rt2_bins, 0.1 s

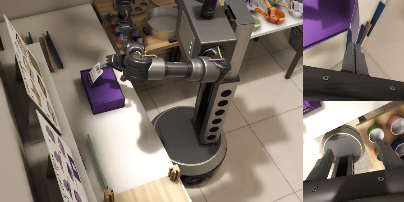R 404 -227 188, 0 0 -100, 0 -100 0, 80. L 545 -22 193, 68 -41 -61, 69 10 71, 0. Base. Camera 681 1334 1675, -18 -59 -79, -98 21 6

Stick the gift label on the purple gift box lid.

0 128 128 128 128 128 128 69 129 128 124 128 128 128 255 128 128 128
